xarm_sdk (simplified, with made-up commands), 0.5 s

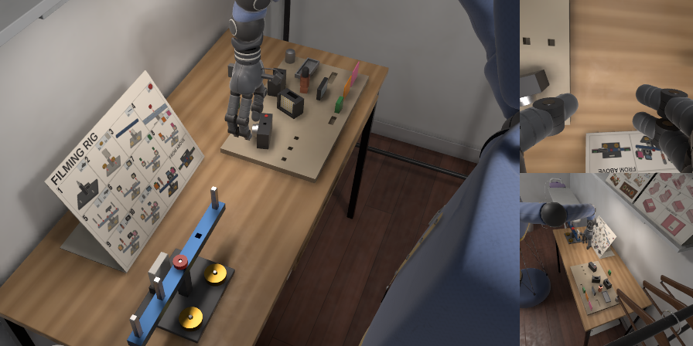R 708 -203 208, -9 9 -99, -25 96 11, 56, tips 0 -40 177, 15 39 178, -15 39 178. Base. Camera 21 590 1156, 43 -52 -73, -77 -64 0
arm.set_servo_cartesian([708.0, -203.2, 208.1, 173.7, -3.4, -164.9])
arm.set_gripper_position(314)
arm.move_thumb(0.0, -40.1, 176.6)
arm.move_index(15.2, 38.6, 178.4)
arm.move_middle(-15.2, 38.8, 178.0)
base.move(0.0, 0.0, 0.0)

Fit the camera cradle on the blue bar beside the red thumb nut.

arm.set_servo_cartesian([736.9, -297.7, 195.6, 175.6, -2.7, -144.1])
arm.set_gripper_position(315)
arm.move_thumb(0.0, -39.4, 176.4)
arm.move_index(15.2, 38.8, 178.3)
arm.move_middle(-15.2, 39.0, 178.0)
base.move(-0.1, 0.1, 0.0)
